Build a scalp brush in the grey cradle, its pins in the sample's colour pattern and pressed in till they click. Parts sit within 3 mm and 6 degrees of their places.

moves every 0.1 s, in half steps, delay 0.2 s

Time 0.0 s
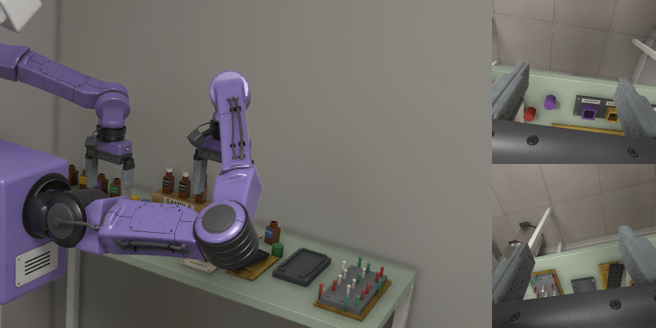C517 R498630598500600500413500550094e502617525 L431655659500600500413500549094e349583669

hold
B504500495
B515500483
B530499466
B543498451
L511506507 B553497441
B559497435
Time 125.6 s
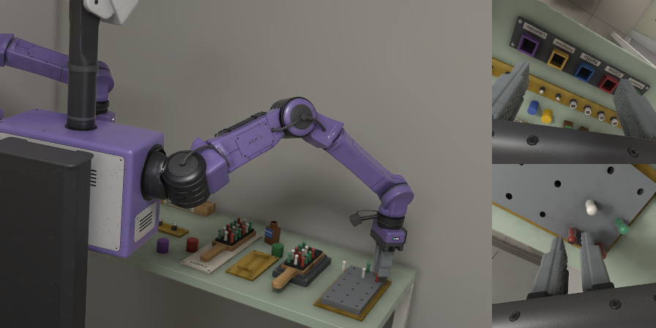C517 R604698669500600499477501597018e535598655 L412654710500600500402500517094e329584704

R499500498500500500481
hold
hold
hold
R500490500
R500472500
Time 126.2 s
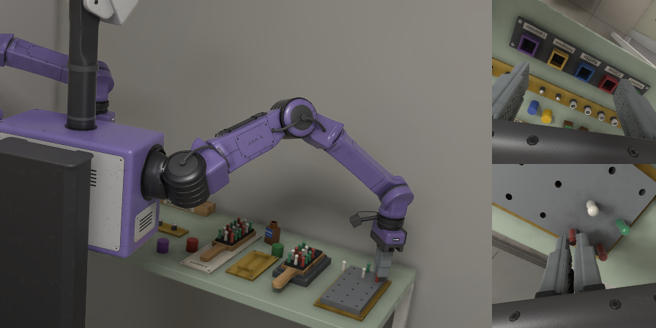C517 R604698669500600500477500597009e535598655 L412654710500600500401500517094e329584704

R497444503
R490414506e471452500
R468410520e454442508
R431436542e438442523
R401470560e425448534
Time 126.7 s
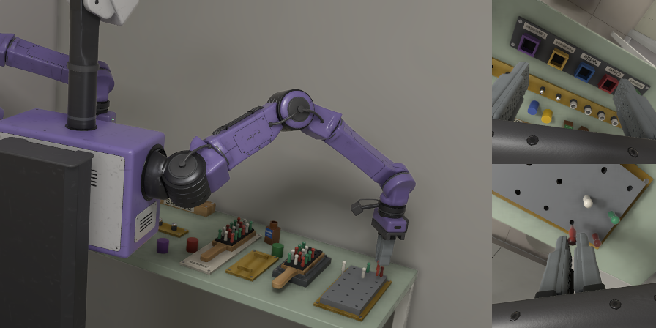C517 R604688670500600500477500597009e532593654 L412653710500600500401500517094e329584704

R386490571e419454538
R381498574e417462538
R381502574e418468534
R384504570e419476530
R389506568e426482528
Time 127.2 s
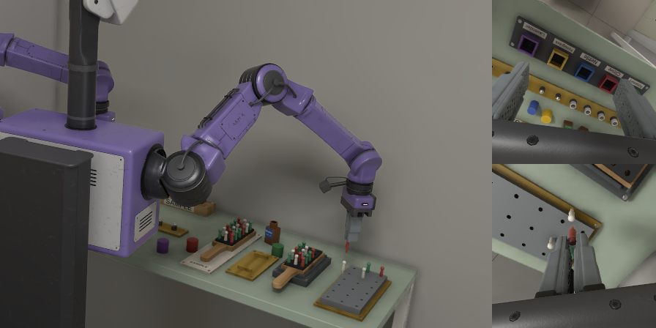C517 R582682683501600500477501597009e516582661 L412654711500600500401500517094e329584705

R411514555e444492524
R443528534e472504519
R475532516
hold
R500510500
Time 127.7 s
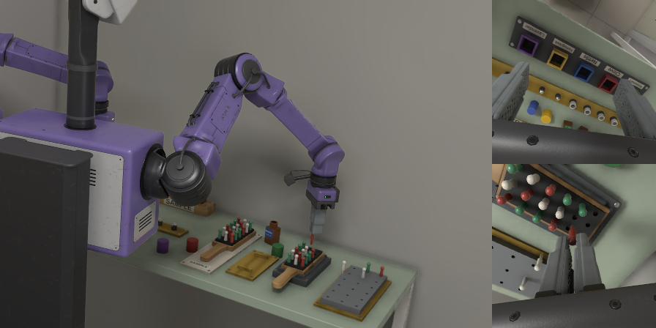C517 R563685695500600499477501597009e502579667 L412654711500600500401500517094e329584705

hold
hold
hold
hold
R502508501
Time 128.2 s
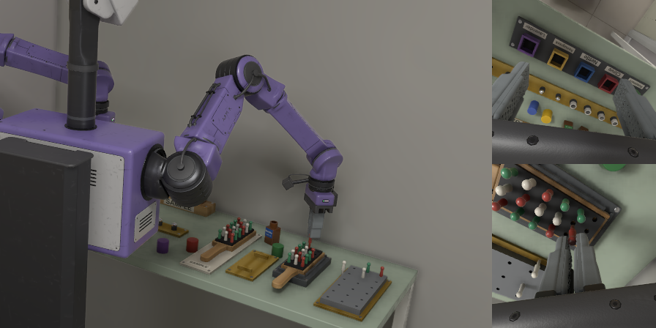C517 R562687695500600500477500597009e503580668 L412654710500600500402500517094e329584705

R502514501
R500520500
R500522500
R500526500
R500528500
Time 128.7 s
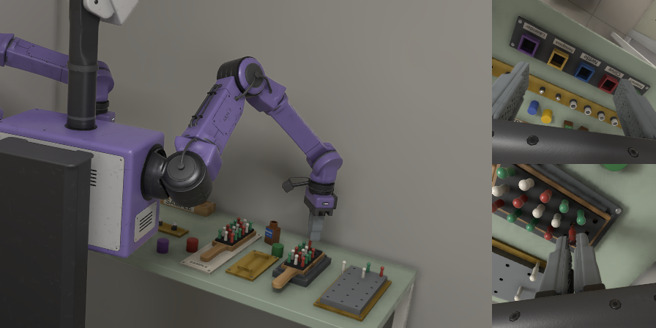C517 R562689695500600500477500597009e503581669 L412654710500600500402500517094e329584705

R500526500
R501522498
R499520498
hold
hold
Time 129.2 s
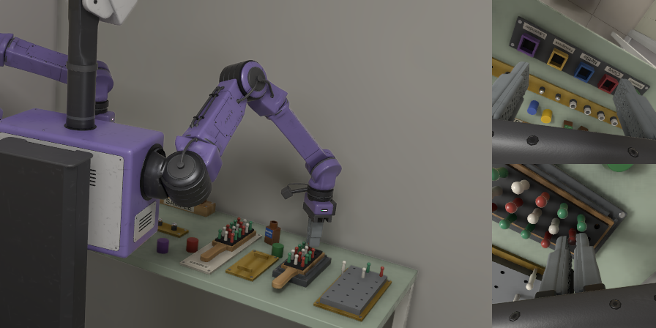C517 R563693695500600500477500597009e505583670 L412653710500600500401500517094e329584705

hold
R500510500500502500500
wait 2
R500506500
R500502500500500500510
R500502500500500500507
hold
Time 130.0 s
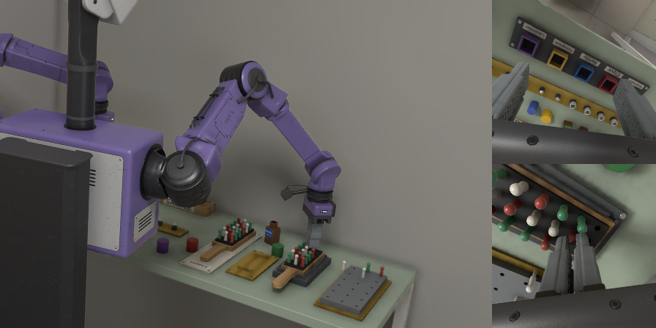C517 R562694695500600500477500597009e505583670 L412654710500600500402500517094e329584705

hold
R500494500
R501482498
R510470494
R538472475
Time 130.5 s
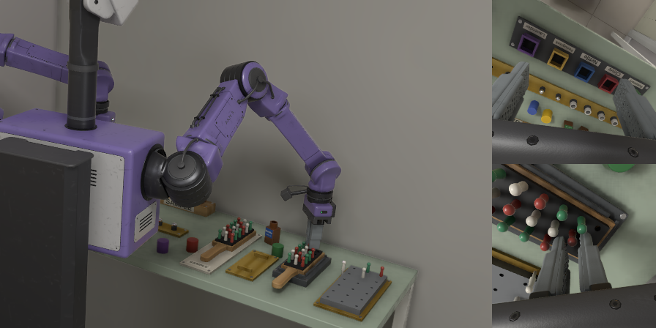C517 R562694695500600500477500597016e505583670 L412653710500600500401500517094e329584704

R570482455500500500503
R593502438e564518476
R601518434e572530478
R583524446e562532484
R558522462500500500500e547528488
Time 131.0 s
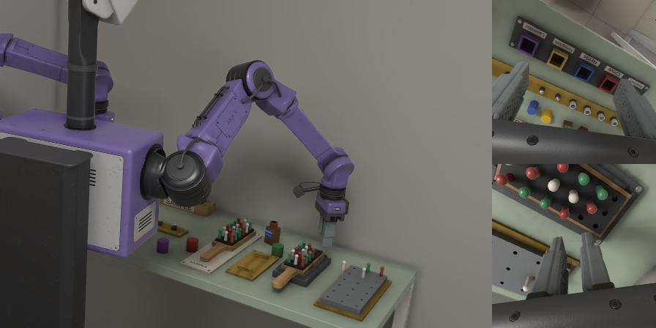C517 R572690689500600500477500597018e511582666 L412654710500600500401500517094e329584704

R530514481
hold
R502500499
hold
hold
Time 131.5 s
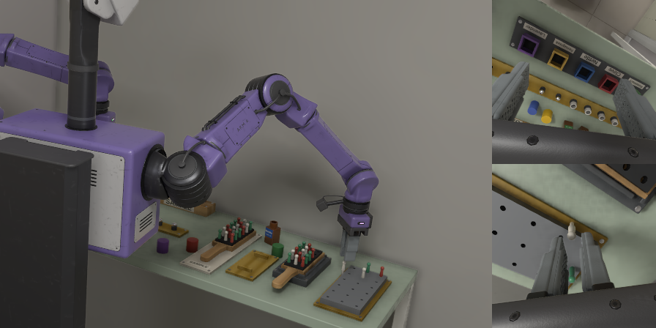C517 R584694681500600500477500597019e520588663 L412654710500600500401500517094e329584704

R500508500
R500514500
R501520498
R501520498
R501514498
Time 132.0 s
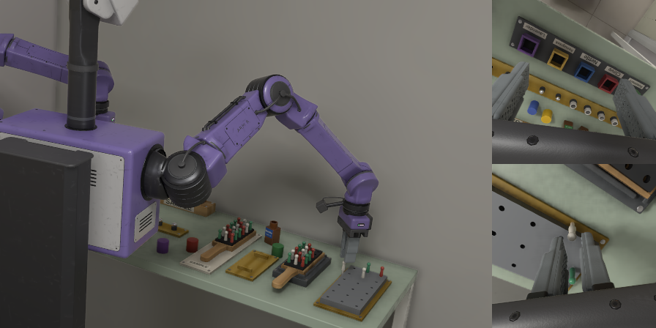C517 R584695681500600500477500597019e521588663 L412654710500600500401500517094e329584704

hold
R500502500
hold
R500500500500500500481
hold
hold
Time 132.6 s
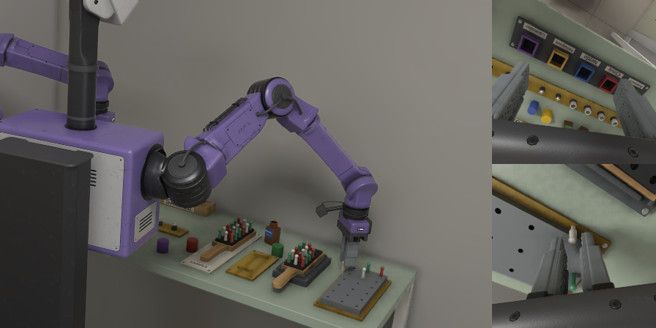C517 R584698681500600500477500597018e522590664 L412654710500600500401500517094e329584704

hold
R500490500
R500476500
R498448501
R495420503
R475414516
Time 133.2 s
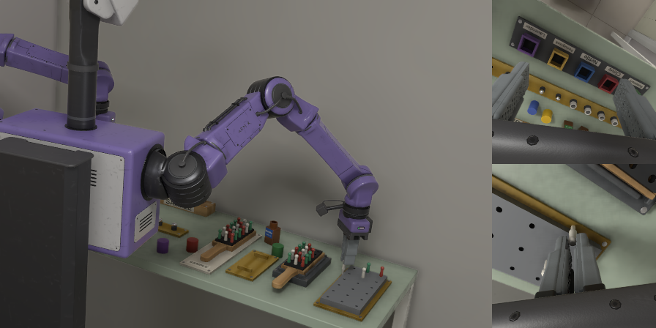C517 R585696681500600500477500597009e521589663 L412654710500600500401500517094e329584704

R445436535
R420468553
R409494563e433482528
R424512552e449496528
R452528533
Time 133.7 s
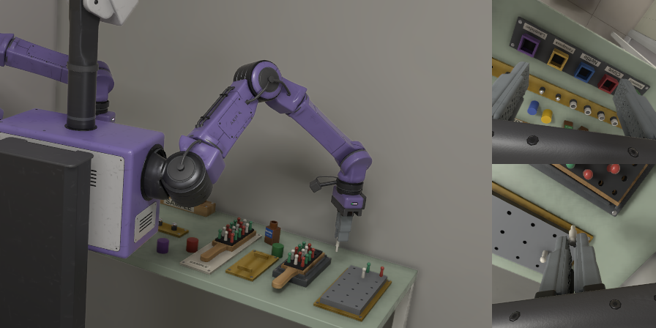C517 R577682686501600500477500597009e511580663 L412653710500600500401500517094e329584705

R478530513
hold
R500508500
hold
hold
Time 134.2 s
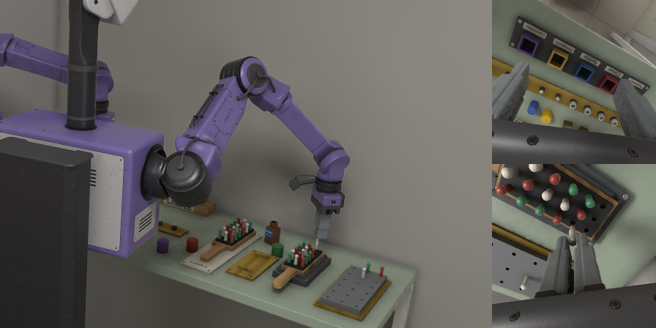C517 R567687693500600500477500597009e505580667 L412654710500600500401500517094e329584704

hold
hold
R500508500
R500516500
R500522500
